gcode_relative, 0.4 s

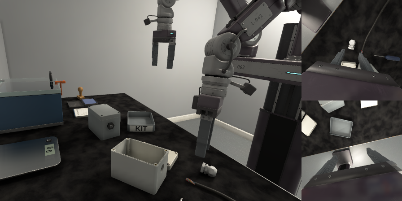R 447 -314 1113, 0 0 -100, 0 -100 0, 110. L 560 75 931, 14 8 -99, 84 51 16, 52. Camera 907 354 1176, -51 -82 -28, -86 51 6

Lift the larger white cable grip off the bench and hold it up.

T2 G91 G1 X0.3 Y0.9 Z-15.6 A0.0 B0.0 C0.0 S49.0
